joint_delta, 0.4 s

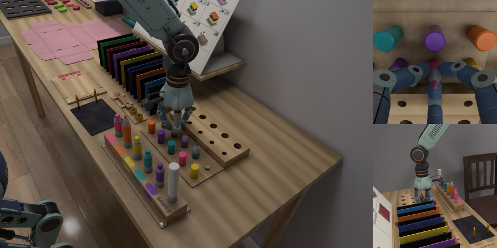R joints 16 35 96 4 41 -82, 483 -144 34, -1 0 -100, 45 90 0, 15, tips 0 -15 147, 13 8 147, -13 8 147. Torso joints 245. Base. Camera 149 -650 559, 45 62 -64, 83 -55 6

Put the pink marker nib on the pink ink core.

R503413534497553502497t500502499i499499500m501500500
